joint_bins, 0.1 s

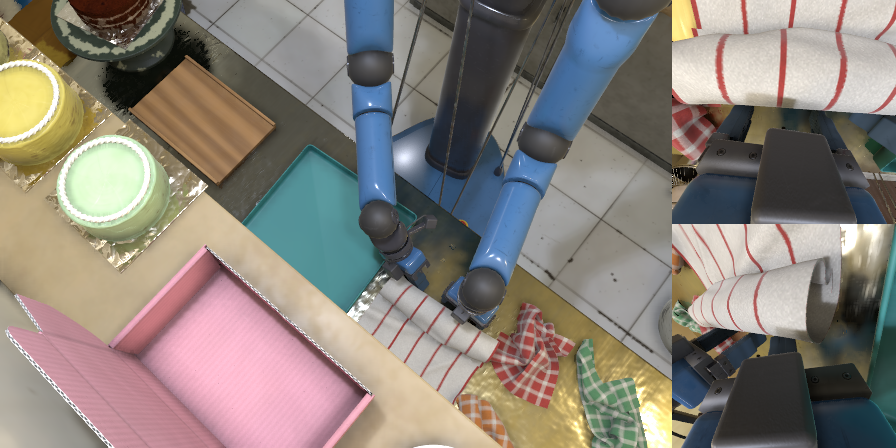R joints -34 13 73 27 -62 37, 463 149 840, 11 56 -82, -17 -80 -58, 0. L joints 6 5 89 0 -96 -16, 465 256 838, -1 -1 -100, -17 -98 1, 80. Torso joints 766. Base. Camera 769 198 2078, -25 -22 -94, -53 85 -5

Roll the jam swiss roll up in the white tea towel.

128 128 128 128 128 128 1 128 129 128 128 127 128 217 128 128 128 128
